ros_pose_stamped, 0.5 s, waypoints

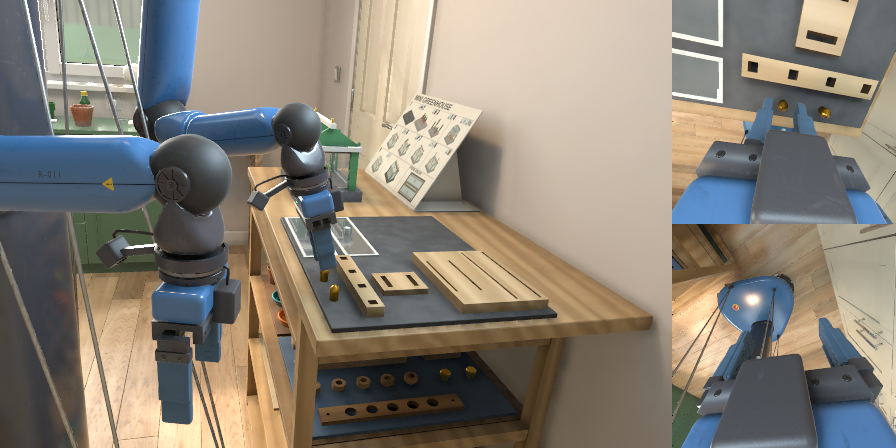R 225 -235 45, 0 0 -100, 0 -100 0, 94. L 340 108 53, 25 8 -96, 30 -95 0, 32. Base. Camera 374 -694 393, -2 94 -33, 100 5 8
right_pose: {position: {x: 0.2250, y: -0.2346, z: 0.0448}, orientation: {x: 1.000, y: 0.000, z: 0.000, w: 0.000}}
right_gripper: {position: 0.0940}
left_pose: {position: {x: 0.3400, y: 0.1083, z: 0.0533}, orientation: {x: -0.980, y: -0.151, z: -0.131, w: 0.019}}
left_gripper: {position: 0.0317}
base: {forward: 0.0000, left: 0.0000, turn_left: 0.000}

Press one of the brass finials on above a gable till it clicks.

right_pose: {position: {x: 0.2251, y: -0.2346, z: 0.0448}, orientation: {x: 1.000, y: 0.000, z: 0.000, w: 0.000}}
left_pose: {position: {x: 0.3430, y: 0.1093, z: 0.0276}, orientation: {x: -0.979, y: -0.152, z: -0.131, w: 0.019}}
base: {forward: -0.0001, left: 0.0001, turn_left: 0.000}
